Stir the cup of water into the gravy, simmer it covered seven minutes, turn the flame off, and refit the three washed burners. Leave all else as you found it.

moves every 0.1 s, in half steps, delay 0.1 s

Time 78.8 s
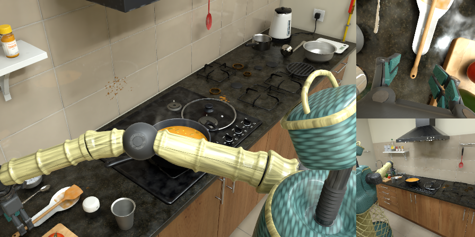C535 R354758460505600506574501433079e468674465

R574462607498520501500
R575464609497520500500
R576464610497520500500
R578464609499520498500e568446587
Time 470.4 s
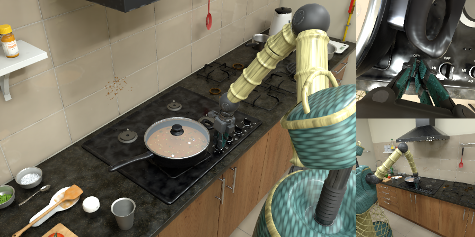C535 R543763571488599507580505560011e603605528

hold
hold
hold
hold
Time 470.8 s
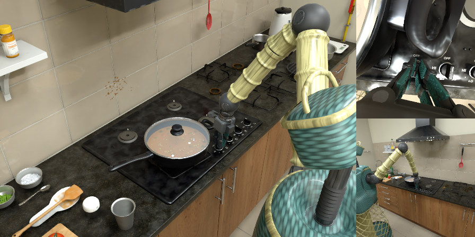C535 R543763571488599507580505560011e603605528

hold
hold
hold
hold
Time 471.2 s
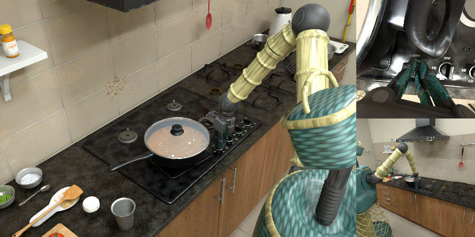C535 R543763571488599507580505560011e603605528

hold
hold
hold
hold
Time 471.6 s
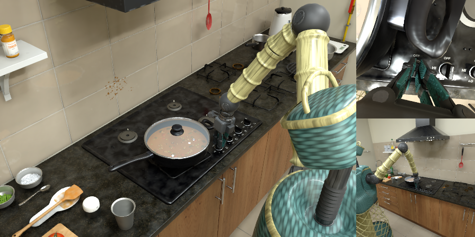C535 R543763571488599507580505560011e603605528

hold
hold
hold
hold
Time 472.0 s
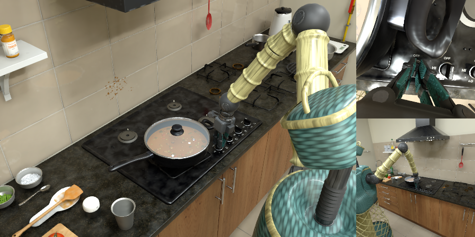C535 R543763571488599507580505560011e603605528

hold
hold
hold
hold
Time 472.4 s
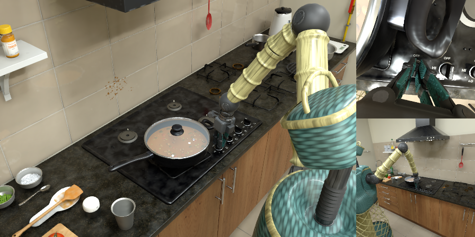C535 R543763571488599507580505560011e603605528

hold
hold
hold
hold
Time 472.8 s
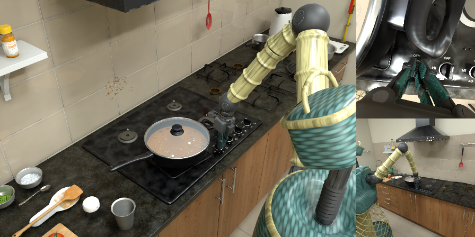C535 R543763571488599507580505560011e603605528

hold
hold
hold
hold
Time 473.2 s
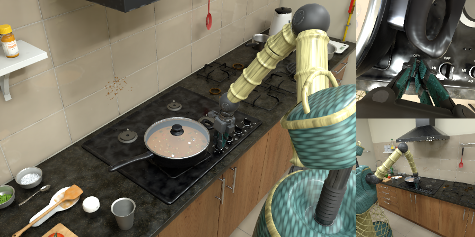C535 R543763571488599507580505560011e603605528

hold
hold
hold
hold
